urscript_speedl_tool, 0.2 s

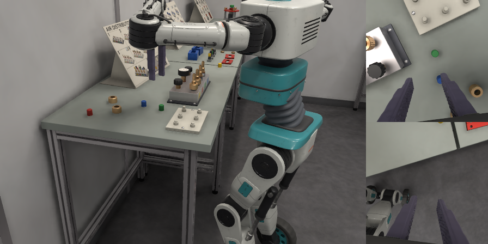R 377 362 1688, 0 100 0, 63 0 78, 40. L -92 400 1256, 1 100 0, -51 1 -86, 54. Base. Camera 1390, 1 43 90, 100 -2 0

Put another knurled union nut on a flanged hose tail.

speedl(in_tool([0.000, 0.000, 0.000, 0.00, 0.00, 0.00]), a=5) # right
rq_move(176) # right
speedl(in_tool([-0.129, 0.176, 0.094, -0.01, 0.00, -1.10]), a=5) # left
rq_move(147) # left
set_base([0.000, 0.000, 0.00])
